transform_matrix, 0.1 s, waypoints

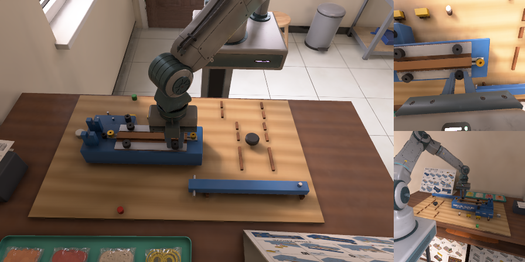R 571 -170 96, 0 0 -100, -1 100 0, 20. Base. Camera 978 -126 646, -63 2 -77, 0 100 3
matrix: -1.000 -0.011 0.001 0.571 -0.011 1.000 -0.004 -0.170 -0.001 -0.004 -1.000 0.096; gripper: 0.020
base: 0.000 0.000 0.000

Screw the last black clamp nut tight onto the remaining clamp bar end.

matrix: -0.999 0.034 0.000 0.570 0.034 0.999 -0.003 -0.169 0.000 -0.003 -1.000 0.097; gripper: 0.011
